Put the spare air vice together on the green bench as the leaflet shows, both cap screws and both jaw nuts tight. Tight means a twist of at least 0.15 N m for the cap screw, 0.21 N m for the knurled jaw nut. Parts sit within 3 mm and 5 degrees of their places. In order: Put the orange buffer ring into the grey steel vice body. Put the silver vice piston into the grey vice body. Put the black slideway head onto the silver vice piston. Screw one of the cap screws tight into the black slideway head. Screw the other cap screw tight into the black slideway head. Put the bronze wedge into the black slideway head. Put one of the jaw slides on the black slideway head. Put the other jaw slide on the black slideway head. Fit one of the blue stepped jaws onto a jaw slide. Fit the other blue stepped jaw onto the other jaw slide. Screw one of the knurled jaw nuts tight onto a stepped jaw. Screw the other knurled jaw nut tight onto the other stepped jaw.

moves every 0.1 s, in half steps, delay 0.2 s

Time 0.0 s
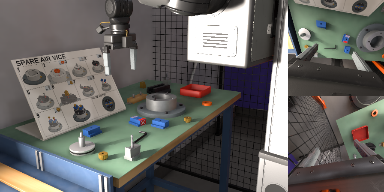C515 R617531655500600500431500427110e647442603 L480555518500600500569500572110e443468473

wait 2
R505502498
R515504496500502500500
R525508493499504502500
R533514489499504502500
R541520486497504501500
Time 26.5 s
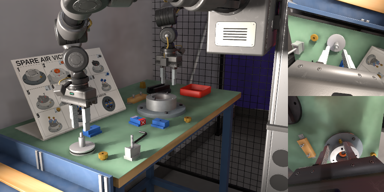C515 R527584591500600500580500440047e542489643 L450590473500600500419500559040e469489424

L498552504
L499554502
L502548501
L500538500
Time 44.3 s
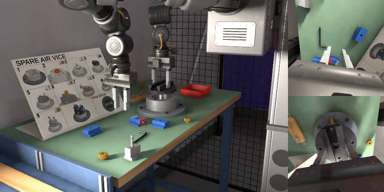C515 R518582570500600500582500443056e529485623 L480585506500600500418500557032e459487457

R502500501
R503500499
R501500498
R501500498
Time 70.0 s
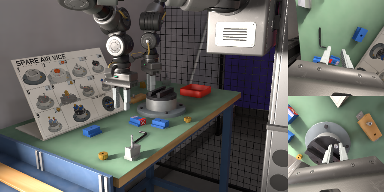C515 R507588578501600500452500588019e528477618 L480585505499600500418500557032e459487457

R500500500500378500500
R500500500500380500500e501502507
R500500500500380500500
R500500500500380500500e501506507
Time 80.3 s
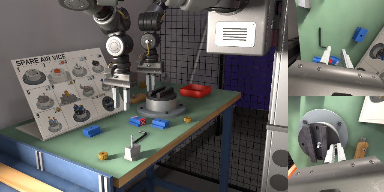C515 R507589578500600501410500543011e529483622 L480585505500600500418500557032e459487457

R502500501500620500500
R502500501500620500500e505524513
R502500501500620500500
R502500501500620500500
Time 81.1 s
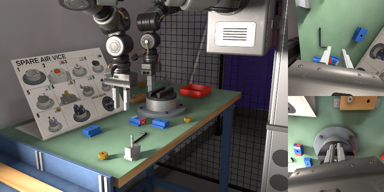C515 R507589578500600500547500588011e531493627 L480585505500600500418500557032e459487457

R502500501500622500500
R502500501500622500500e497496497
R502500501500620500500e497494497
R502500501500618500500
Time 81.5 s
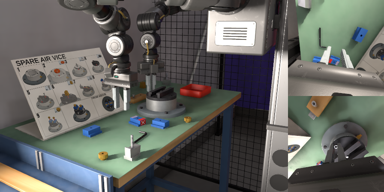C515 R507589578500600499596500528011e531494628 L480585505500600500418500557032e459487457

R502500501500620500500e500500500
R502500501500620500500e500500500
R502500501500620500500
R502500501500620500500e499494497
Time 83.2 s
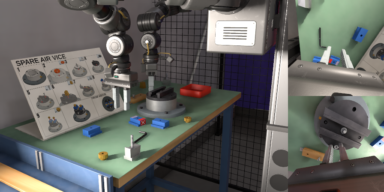C515 R507589578499600500503500400019e531495628 L480585505499600500418500557032e459487457

R501500498500388500500e495472491
R501500498500382500500
R500498500500382500500
R500498500500382500500
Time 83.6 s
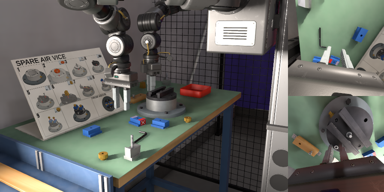C515 R507589578499600500549500413019e531493627 L480585505500600500418500557032e459487457

R500500500500382500500e495474491
R500500500500380500500
R500500500500380500500
R501500498500380500500
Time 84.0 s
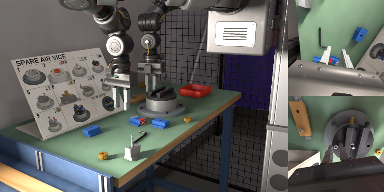C515 R507589578500600499596500473019e530488625 L480585505499600500418500557032e459487457

R500498500500380500500e495472482
R500498500500382500500
R502500501500382500500
R502500501500382500500e496472485
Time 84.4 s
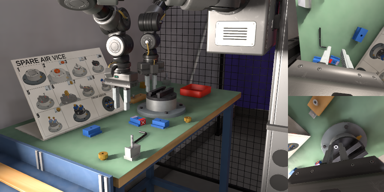C515 R507589578500600500586500550019e529484622 L480585505499600500418500557032e459487457

R502500501500382500500
R500500500500382500500
R500500500498382499500e499494493
R499498502498382499500
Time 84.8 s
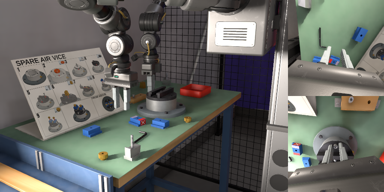C515 R507589578501600500524500597019e528478619 L480585505499600500418500557032e459487457

R500498500500382500500e501506507
R500500500499380502500
R500500500500382500500e500506504
R499500502500380500500
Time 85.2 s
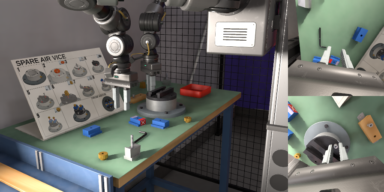C515 R507589578501600500448500586019e528477618 L480585505499600500418500557032e459487457

R500500500500380500500e500494496
R500500500500382500500e501500503
R503500499500380500500
R500500500500390500500e501508507
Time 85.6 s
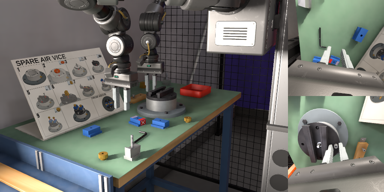C515 R507589578500600501403500523019e527477617 L480585505499600500418500557032e459487457

R502500501500428500500
hold
hold
R500500500
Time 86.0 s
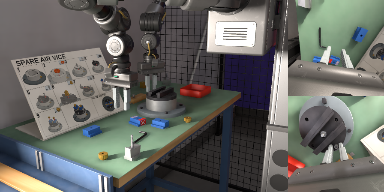C515 R507589578500600501410500456019e528478618 L480585505499600500418500557032e459487457

hold
hold
R500500500500500500481
hold
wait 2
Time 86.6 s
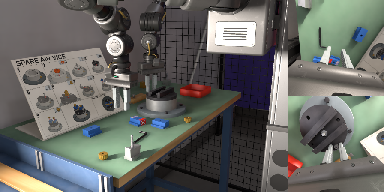C515 R507589578500600501411500454015e528478618 L480585505499600500418500557032e459487457

R502500501500510500500
R502500501500548500500
R502500501500586500500
R502500501500610500500
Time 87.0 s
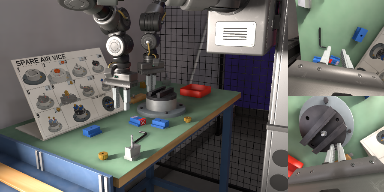C515 R507589578500600501409500458010e528478618 L480585505500600500418500557032e459487457

R502500501500616500500
R502500501500616500500
R502500501500616500500
R502500501500616500500
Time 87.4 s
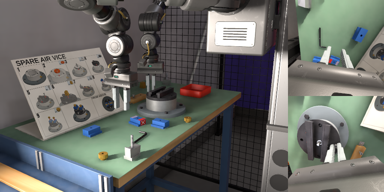C515 R507589578500600501404500528010e528482621 L480585505500600500418500557032e459487457

R502500501500616500500e505524513
R502500501500616500500
R502500501500616500500
R502500501500616500500e504522511
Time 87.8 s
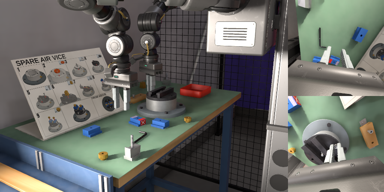C515 R507589578501600500450500587010e529488624 L480585505500600500418500557032e459487457

R502500501500616500500
R502500501500618500500
R502500501500616500500
R502500501500616500500e504510506
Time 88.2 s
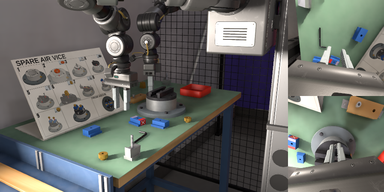C515 R507589578501600500525500597010e530492626 L480585505500600500418500557032e459487457

R502500501500608500500e500492500
R502500501500586500500
R500500500500488500500e500504500
hold
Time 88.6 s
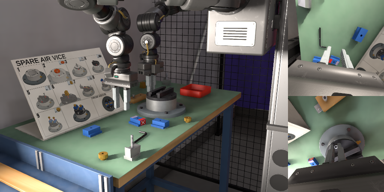C515 R507589578500600499584500555011e531494627 L480585505499600500418500557032e459487457

hold
hold
hold
R502500501500500500510
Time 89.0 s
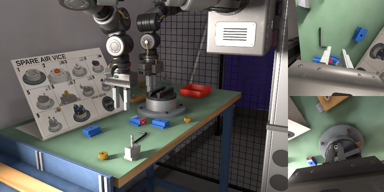C515 R507589578500600499576500565011e531495628 L480585505499600500418500557032e459487457

R502500501500500500509
hold
hold
hold
hold
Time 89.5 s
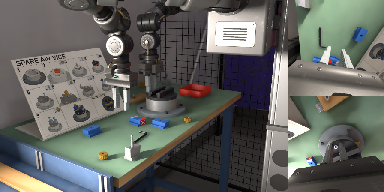C515 R507589578500600499576500565020e531495628 L480585505499600500418500557032e459487457

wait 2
R499470502500488500500
R496444505500470500509
R481442522500438500500
R471466540500412500500
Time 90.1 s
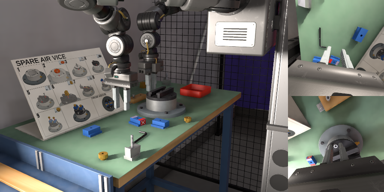C515 R507586578500600499573500568020e531494628 L480585505500600500418500557032e459487457

R460490555500398500500e509466510
R457508558500394500500e507472510
R456518559499392502500
R457524558499392502500
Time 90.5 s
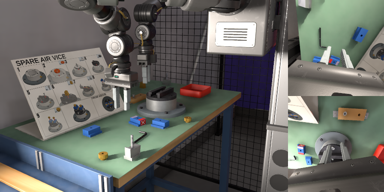C515 R501580586501600500524500597029e533485630 L480585505499600500418500557032e459487457

R460528556499394502500
R460534555501392503500
R466542548499394502500
R471548540500398500500
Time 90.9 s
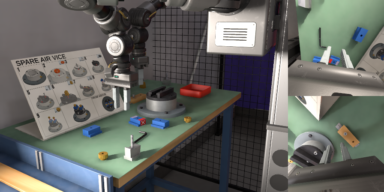C515 R493585597501600499454501589029e533483630 L480585505499600500418500557032e459487457

R480546526500412500500e491530490
R489540515501432503500e498536495
R498524505499462502500
R501510503499484502500
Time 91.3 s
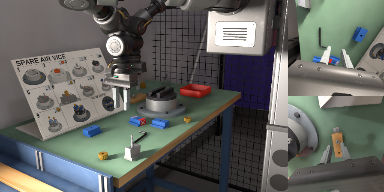C515 R488594604501600500410501544029e531486628 L480585505499600500418500557032e459487457

hold
R500500500
hold
hold
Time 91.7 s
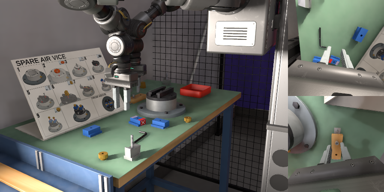C515 R488596604500600499406500533029e532489628 L480585505499600500418500557032e459487457

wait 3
R496514498503500499500
R493528497
R493528495
R496516498
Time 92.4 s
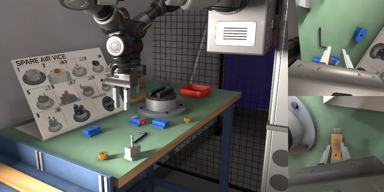C515 R487598604500600500406500533029e531490628 L480585505499600500418500557032e459487457

hold
hold
hold
R500498500500500500471
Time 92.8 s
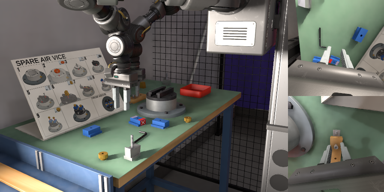C515 R487601604500600500406500533029e530493626 L480585505500600500418500557032e459487457

hold
R500500500
hold
hold
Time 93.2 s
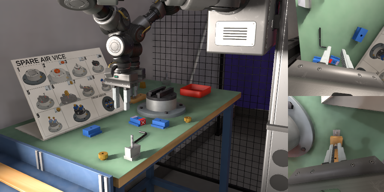C515 R487601604500600501406500533011e530493626 L480585505499600500418500557032e459487457

hold
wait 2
R500466500500494500500
R503432497500484500500
R512400488500464500500
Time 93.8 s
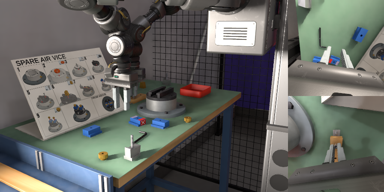C515 R487601604500600501406500533011e530493626 L480585505499600500418500557032e459487457

R532396473500444500500
R552412451500432500500
R571436433501430498500
R581462420501428498500
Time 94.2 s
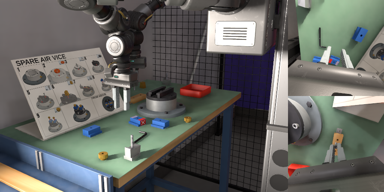C515 R489585602500600501401499513011e532479628 L480585506500600500418500557032e459487457

R586478415499428497500
R588488414499428497500
R590488415498430499500
R590490415500430500500e483476444
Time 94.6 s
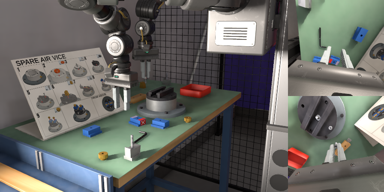C515 R503576587499600501406500466011e533468625 L480585505500600500418500557032e459487457

R587494416500432500500
R576510427501438498500
R559526441499446497500
R537538466498460499500
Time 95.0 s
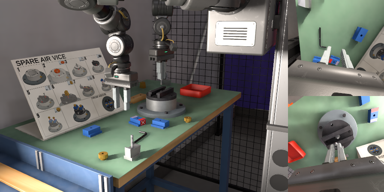C515 R520574571499600501432500427011e530463616 L480585506500600500418500557032e459487457

R518540484498470499500
R508526497500484500500
R503512499
hold
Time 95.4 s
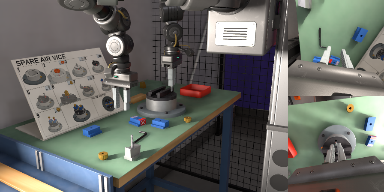C515 R529580563500600500456500410011e526469608 L480585505500600500418500557032e459487457

hold
hold
hold
hold
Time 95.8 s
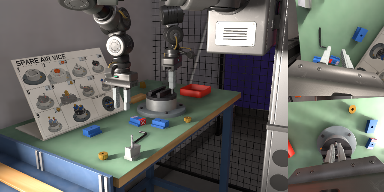C515 R529581562500600500459500409011e525470608 L480585505499600500418500557032e459487457

hold
hold
R500502500
R497506501
R497508501
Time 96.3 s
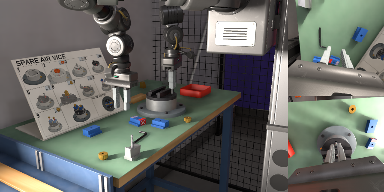C515 R529581563500600500459500409011e525470608 L480585505499600500418500557032e459487457

R499510502
R502512501
R502512501
R500510500
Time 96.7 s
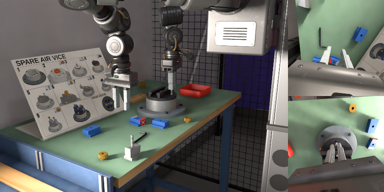C515 R529583563500600500459500409011e525471608 L480585505499600500418500557032e459487457

R500510500
R500512500e499522508
R500512500e499528513
R500510500e499524513
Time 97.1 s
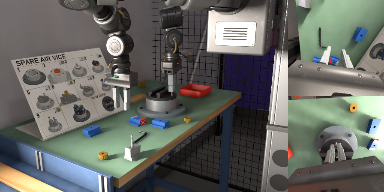C515 R529585563500600500459500409011e525474608 L480585505499600500418500557032e459487457

R499510502e498516504
R500512500e498514499
R500512500
R500508500
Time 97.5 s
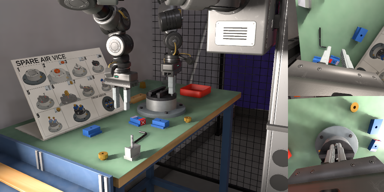C515 R529588563500600500459500409011e525478609 L480585505499600500418500557032e459487457

R500500500
hold
hold
hold
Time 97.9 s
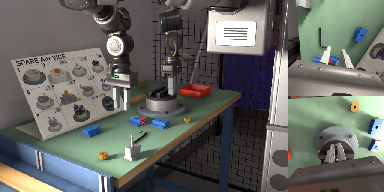C515 R529588563500600500459500409011e524479609 L480585505499600500418500557032e459487457

hold
hold
R499500502500542500500
R499500502500586500500
R499500502500616500500
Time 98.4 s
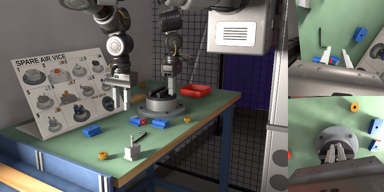C515 R529588563500600500459500409011e524479609 L480585505499600500418500557032e459487457

R499500502500618500500
R500500500500618500500e501512507
R500500500500618500500
R500500500500618500500
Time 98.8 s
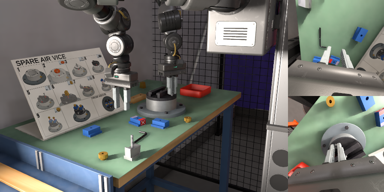C515 R529588563500600500408500461010e525482611 L480585505499600500418500557032e459487457

R500500500500618500500
R500500500500620500500e501508507
R500500500500618500500
R499500502500618500500
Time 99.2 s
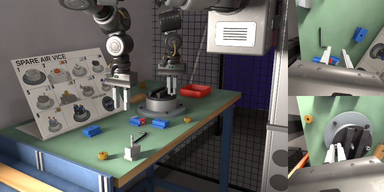C515 R529588563500600500407500538010e525484613 L480585505499600500418500557032e459487457

R499500502500616500500
R499500502500618500500
R499500502500620500500e500510504 Le501500498
R499500502502620501500
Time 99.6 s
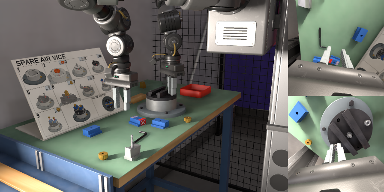C515 R529588563500600500461500592010e525487615 L480585505499600500418500557032e459487457

R499500502502618501500
R499500502500618500500
R499500502500618500500
R499500502500618500500e501510503
